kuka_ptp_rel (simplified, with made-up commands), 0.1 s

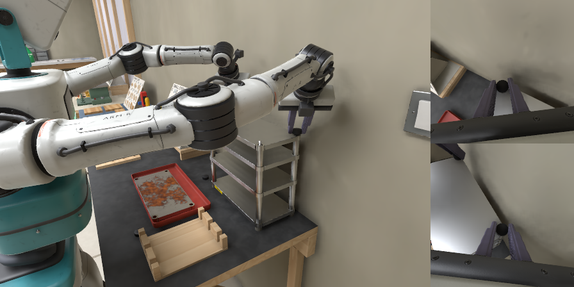R joints 96 21 -83 40 110 -69 -38, 723 -131 318, 36 50 -79, 81 -58 0, 27. L joints 108 6 -111 48 81 -80 78, 714 169 317, 46 34 -82, 59 -81 0, 27. Torso joints 384. Base. Camera 192 -678 582, 39 84 -38, 89 -44 -5

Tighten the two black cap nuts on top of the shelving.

R: PTP_REL {A1 2.03, A2 1.88, A3 -4.48, A4 6.51, A5 -2.54, A6 4.31, A7 11.80}
R: GRIP(0.0)
L: PTP_REL {A1 0.59, A2 4.00, A3 0.79, A4 5.53, A5 -0.48, A6 3.25, A7 -4.19}
L: GRIP(0.0)
